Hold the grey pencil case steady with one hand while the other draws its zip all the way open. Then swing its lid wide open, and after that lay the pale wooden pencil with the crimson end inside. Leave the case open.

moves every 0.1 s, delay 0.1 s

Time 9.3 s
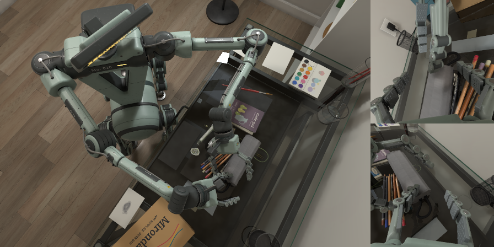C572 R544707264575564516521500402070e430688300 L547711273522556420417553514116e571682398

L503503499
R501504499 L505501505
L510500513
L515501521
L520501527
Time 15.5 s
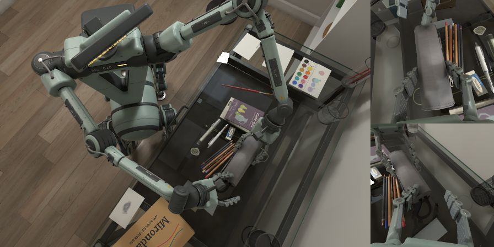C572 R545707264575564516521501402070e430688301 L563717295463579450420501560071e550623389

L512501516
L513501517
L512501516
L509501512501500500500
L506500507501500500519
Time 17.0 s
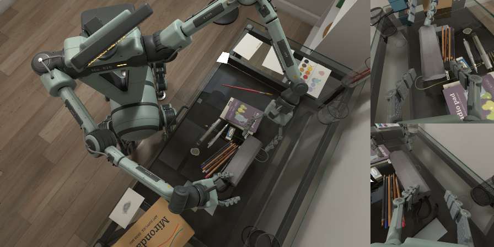C572 R545707264575564516521501402070e430688301 L572709308457569442420500560090e553627403

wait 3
L501501499
hold
L500501499
hold
hold
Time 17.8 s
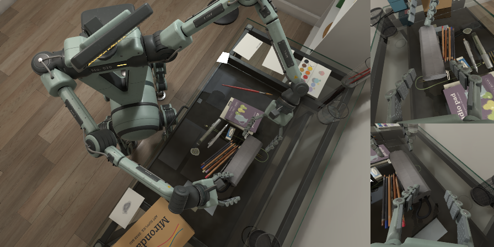C572 R545707264575564516521501402070e430688301 L572709307457569442420500560090e553628403

L500501501496500498494
L500501503492500495500
L499502503490500494500
L498504501490500494500
L497506498494500496500
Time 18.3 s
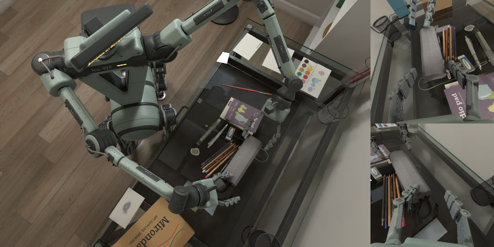C572 R545707264575564516521501402070e430688301 L571710308462565434420513559084e553630410

L497506495
hold
L500502499500500500500
hold
L500501500500500500478
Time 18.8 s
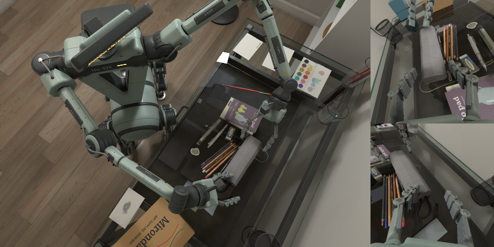C572 R545707264575564516521501402070e430688301 L570712307463563432421518559084e554632413

hold
hold
hold
hold
hold
hold
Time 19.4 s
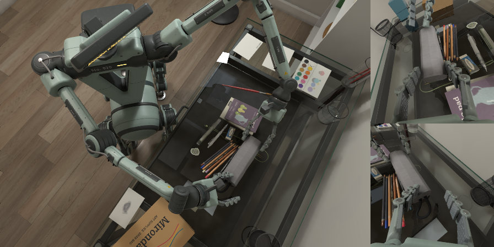C572 R545707264575564516521501402070e430688301 L570712307464563432421518559067e554632413

hold
R498502500
R493500503
R485500508499501500500 L501500499501500501500
R477501514500503500500 L501499499503500503500
R478504514 L502498498505500507500
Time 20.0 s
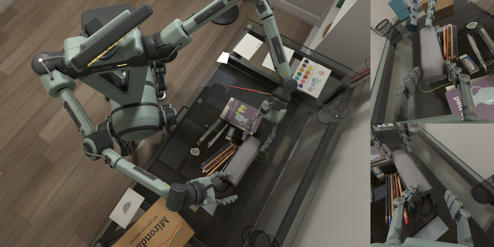C572 R542706266576564515519500402070e425693298 L571712307463563432421517559067e554632413

R489503507 L503497497508500511500
R498501502 L505496497509500513500e505500476
L505496497510499513500e506502475
R500500500500500500500 L505497496510499513500e507507477
R500500500 L505497496510500514500e508510477
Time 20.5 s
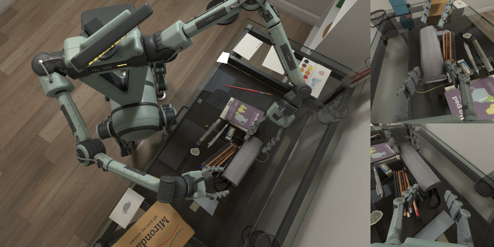C572 R536707270576564513517500402070e418700295 L573709306450564442420491559067e557632402

R500505500 L505497496509500513500e508512477
R500514499 L505498496508499512500
R503516497500501500500 L503499497506499509500
R509508493 L501500498503500504500
R512501492
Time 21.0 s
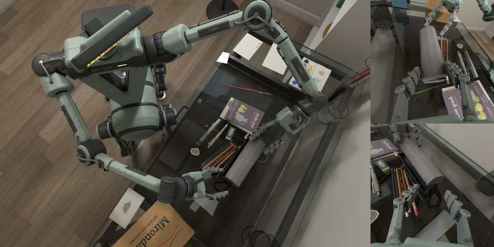C572 R536712269576564513516500401070e418702295 L575708304436560453425463555067e561638390

R511500491 L500501500
R508500494
hold
hold
hold
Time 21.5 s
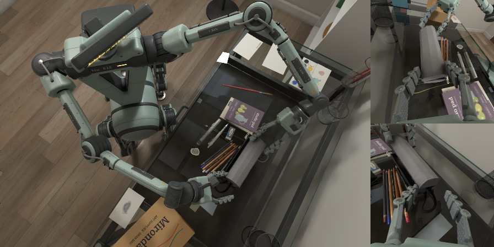C572 R541712266576564513517500401070e423697297 L575708304435560452425463555067e561638390

L499501500500501500510
L499501500500501500509
hold
hold
hold
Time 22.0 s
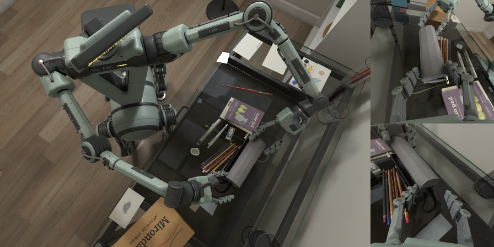C572 R541712266576564512516500401070e423698297 L575708304435560453425463555076e561638390

hold
L501500500500499500522
R500499499 L501501501498497498500
R501498499 L501503503497495494500
R501495500 L502505506496493491500
R501493499 L503506508494491489500
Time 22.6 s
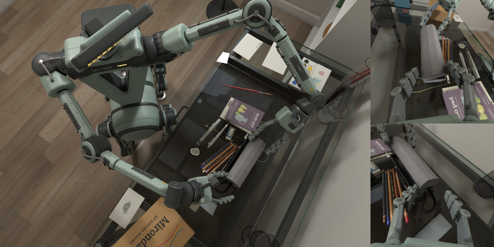C572 R541712265576564512516500401070e424697298 L575709304440561449422467553080e560637393

R501493499 L503506509494490489500
R501493499 L503506508494490489500
R501495499 L503507507494490489500
R501497500 L504507507495490489500
R501499500 L507506502497493492500e494495511
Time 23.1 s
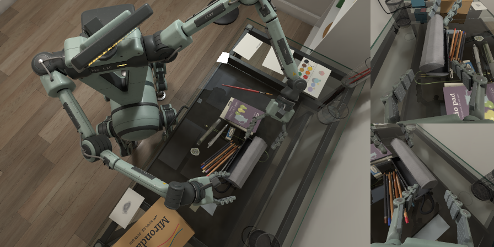C572 R542708265576564513516500401070e425694298 L577712309465564432408491539098e554630409

L510505497498496496500e501500500
L512506494e505504495
R500500500 L510503494e506506494
L507499494
L505495495500500499500
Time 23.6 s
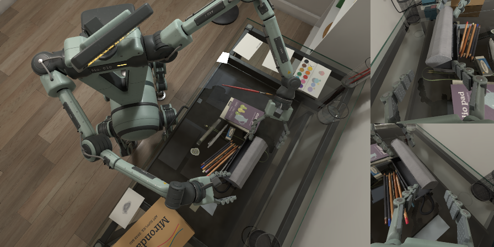C572 R542708265576564512516500401070e425694298 L582715307475564427405500532098e554631410

L507493495
L509492494
R496497499 L511494492
R492493499 L513495490
R486489498 L513497490
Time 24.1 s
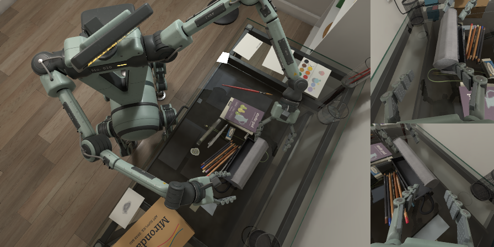C572 R541707265576564512516500401070e424694297 L587712304476564427405500532098e555631407

R481485497500500500540 L513499490
R476481497500499499540e482504491 L511500492
R471479498501499499540e479506491 L508500495
R466478499501500498540 L503495503
R462476500501500498540 L498489511500500500460
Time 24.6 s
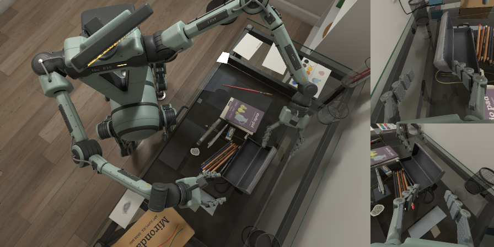C572 R530698263576563512516500401070e415695293 L593711299475564428405500532098e558635402

R460476500501499498538 L490482520500502500460
R460476500501499497500 L483477526501506499460e482479516
R460477501501499497500 L473477527502510499460e480478515
R463478501501499497500 L465479524502513499460e481481514
R472483501 L462485512502514499460e486485506
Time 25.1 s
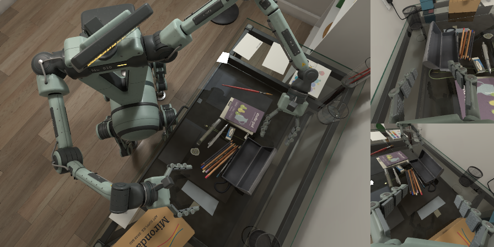C572 R508685263580559513516499401116e397699287 L585701310470565430408501540075e551626410

R482489500501500499500 L461490496502513499471e491489496
R492495499 L460495479502511500500
L460497469502510500500
L461499465502510499500
R500500501 L461499465501509499500e507503478
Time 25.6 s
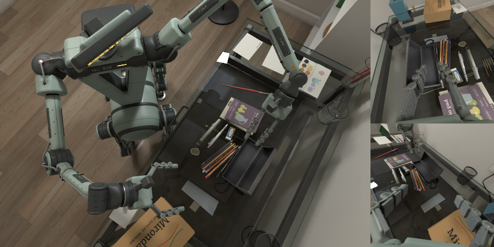C572 R499680263581557513516500401116e391699286 L564696306457568441420501559032e546621407

L462498465501509500500
R500500500 L462498466501509500500
L463503467500508499500e506506474
L464510470500506500500e507508476
L469522477500503500500e506508477
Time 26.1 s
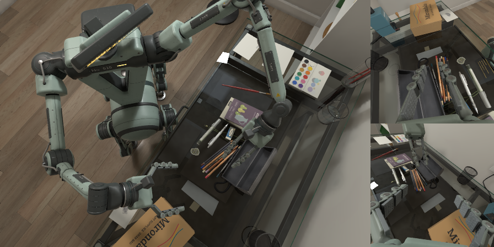C572 R499680264581557513516500401116e391699286 L542696286449571452431500573032e549622392

L473531484499501500500e506509480
L480528490
L488519494
L494509497
L498504499
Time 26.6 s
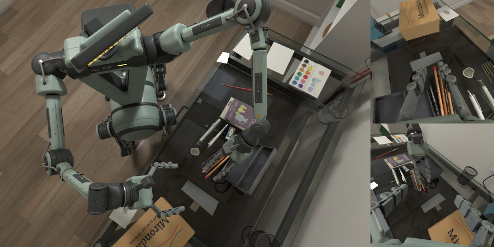C572 R499680264581557513516500401116e391699286 L529709278447571453434500575032e552626381

hold
hold
hold
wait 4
L498504499500501500484
L496509498
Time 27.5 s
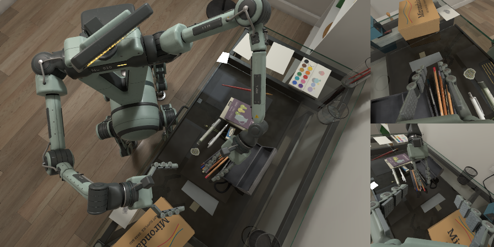C572 R499680264581557513516500401116e391699286 L528710278447571453434500575032e552626381

L494515496
L494517496
L496515497
L498511499
L499508500
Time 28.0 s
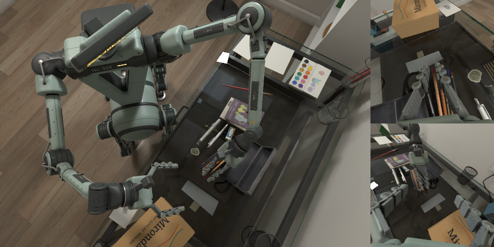C572 R499680264581557513516500401116e391699286 L526717276447571453434500575016e554630377

L500505500
L500503500
hold
hold
L500501500500500500484
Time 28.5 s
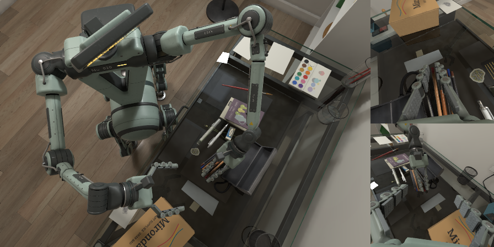C572 R499680264581557513516500401116e391699286 L525719276447571453434500575016e555631377

hold
hold
hold
hold
L500500500
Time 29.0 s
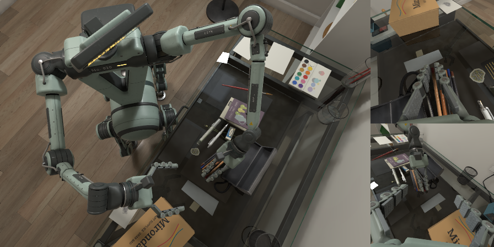C572 R499680264581557513516500401116e391699286 L525720276447571453434500575009e555631377

L500499500
L500494500
L500488501
L503483501500499500500e492489504
L509480500500498500500e492488506
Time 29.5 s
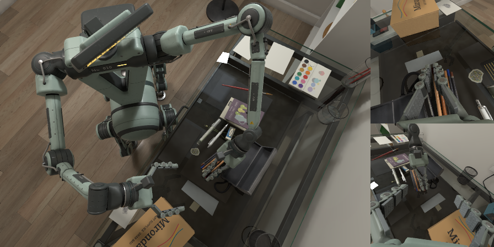C572 R499680264581557513516500401116e391699286 L525717276447571453434500575007e554630378

L521485500500495500500
L533492499500492500500
L538496499500490500500
L538498499500490500500
L530498499500492500500
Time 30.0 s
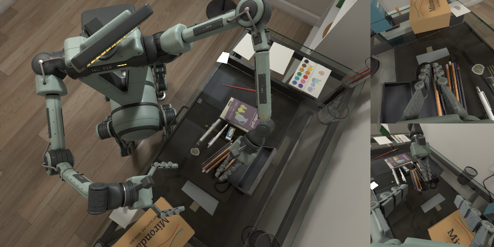C572 R499680264581557513516500401116e391699286 L539710276452571447426500567007e553627382

L519499499501495500500
L509500499500497499500e497497498
L503500500e498497499
hold
L500500500
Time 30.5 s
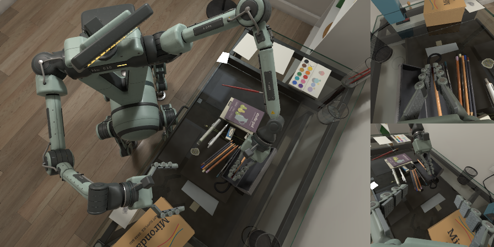C572 R499680264581557513516500401116e391699286 L548710276458571443420500560007e553628383

hold
hold
L500507500
L500515500
L500518500
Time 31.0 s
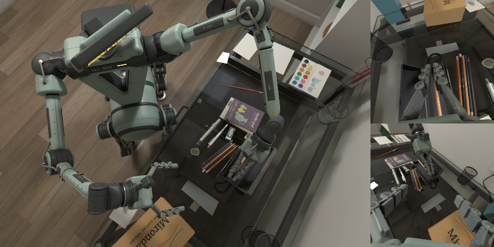C572 R499680264581557513516500401116e391699286 L549711276458571443420501560007e554628383

L500516500500499501500
L500513500
L500508500501500500511
L500503500
hold
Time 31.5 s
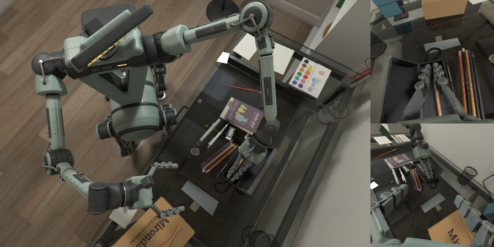C572 R499680264581557513516500401116e391699286 L549719276457571444420499560007e556632382

hold
hold
hold
L500499500
L501493501
L502485503500500500540
